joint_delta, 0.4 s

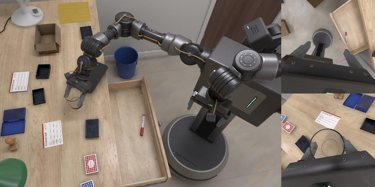R joints 40 90 -35 94 -53 -3 93, 527 -649 262, 67 0 -74, 0 -100 0, 77. L joints 160 -10 -117 87 -42 70 -158, 381 -71 524, 0 0 -100, 0 -100 0, 110. Torso joints 694. Camera 861 -81 1276, -47 -26 -84, -56 83 5

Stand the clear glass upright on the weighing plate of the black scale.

R491701270562755636527495 L501500500500500500500500
